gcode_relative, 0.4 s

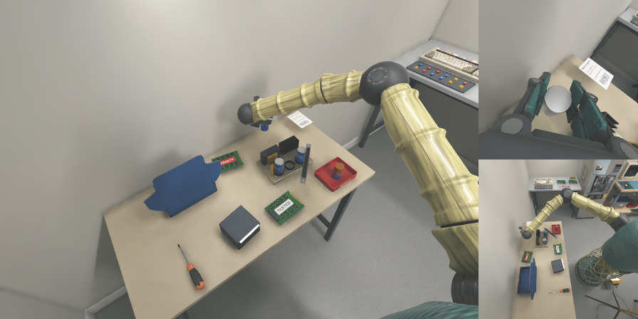R 963 -460 162, 29 -68 -68, -92 -38 -1, 38. Base. Camera 290 169 970, 53 -35 -77, -63 -77 -9

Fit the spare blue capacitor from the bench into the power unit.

G91 G1 X-69.9 Y13.9 Z43.6 A0.0 B0.1 C-10.4 S28.7
